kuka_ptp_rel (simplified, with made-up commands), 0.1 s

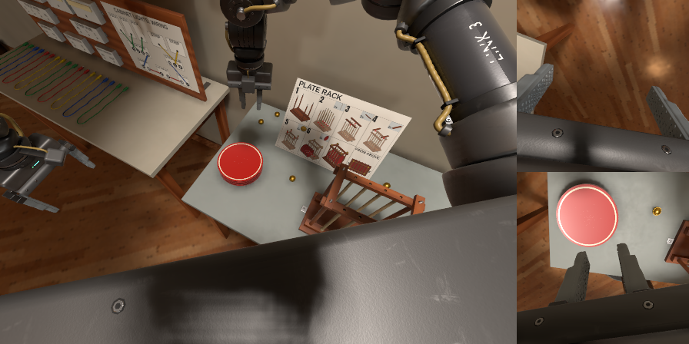R joints 106 5 -114 78 -71 20 -1, 586 -76 1129, -1 0 -100, -28 -96 0, 34. L joints 119 59 -123 129 -75 7 -143, 406 384 1129, 0 0 -100, -87 50 0, 110. Torso joints 896. Base. Head -11 61. Camera 122 -9 1573, 47 -9 -88, -18 -98 0

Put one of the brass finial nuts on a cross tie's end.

R: PTP_REL {A1 -0.31, A2 -0.70, A3 -0.55, A4 -1.79, A5 0.07, A6 0.65, A7 -1.04}
L: PTP_REL {A1 -0.50, A2 -0.28, A3 -0.12, A4 -1.36, A5 0.24, A6 0.12, A7 -1.06}
